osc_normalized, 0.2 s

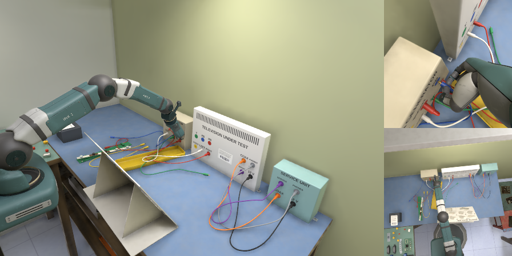R 805 132 97, 41 64 -66, 12 -75 -65, 0, tips 19 35 107, 19 54 108, 7 45 62. Base. Camera 16 -795 720, 63 65 -43, 73 -68 5

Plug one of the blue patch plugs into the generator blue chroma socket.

[0.001, 0.003, 0.007, 0.000, 0.000, 0.000, 1.00, 0.000, 0.000, 0.000, 0.000, 0.000, 0.000, 0.000, 0.000, 0.000, 0.000, 0.000, 0.000]
